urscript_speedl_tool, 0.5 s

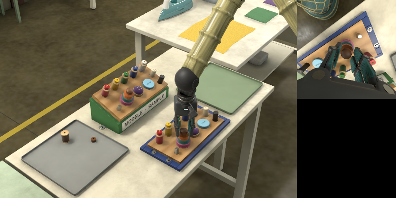R 134 1107 1292, 0 100 0, -100 0 -4, 37. Base. Camera 1204, 0 60 80, 100 0 0

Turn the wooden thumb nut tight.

speedl(in_tool([0.001, 0.000, 0.000, 0.00, 0.00, -0.02]), a=5)
rq_move(250)
set_base([0.000, 0.000, 0.000])
